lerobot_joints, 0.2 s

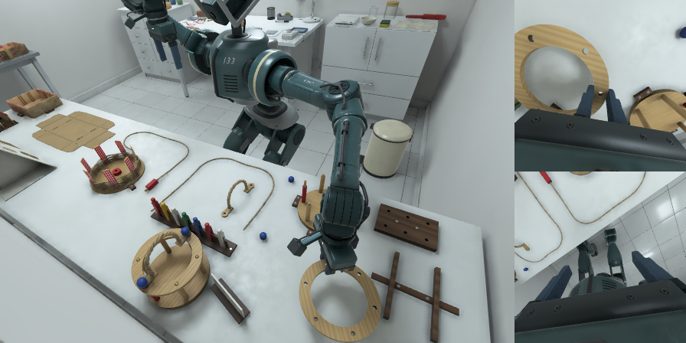R joints 140 28 -90 108 -41 98 -97, 281 -66 1105, 0 0 -100, 0 -100 0, 110. L joints -38 104 20 52 111 -83 -65, 356 704 852, -1 0 -100, -54 -84 1, 23. Torso joints 265. Base. Camera 621 826 1407, -43 -58 -69, -75 65 -7
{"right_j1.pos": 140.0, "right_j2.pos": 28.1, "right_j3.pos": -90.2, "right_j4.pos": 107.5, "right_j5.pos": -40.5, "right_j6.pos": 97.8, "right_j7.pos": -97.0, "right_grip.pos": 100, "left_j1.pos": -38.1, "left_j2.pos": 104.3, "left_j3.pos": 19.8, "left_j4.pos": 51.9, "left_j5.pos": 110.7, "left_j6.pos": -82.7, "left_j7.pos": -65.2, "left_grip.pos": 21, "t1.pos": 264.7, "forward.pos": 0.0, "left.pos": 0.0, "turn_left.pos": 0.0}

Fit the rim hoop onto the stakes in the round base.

{"right_j1.pos": 140.0, "right_j2.pos": 28.1, "right_j3.pos": -90.2, "right_j4.pos": 107.5, "right_j5.pos": -40.5, "right_j6.pos": 97.8, "right_j7.pos": -96.9, "right_grip.pos": 100, "left_j1.pos": -37.9, "left_j2.pos": 104.1, "left_j3.pos": 19.8, "left_j4.pos": 52.0, "left_j5.pos": 110.5, "left_j6.pos": -82.6, "left_j7.pos": -65.2, "left_grip.pos": 0, "t1.pos": 264.7, "forward.pos": 0.0, "left.pos": -9.6, "turn_left.pos": 3.2}
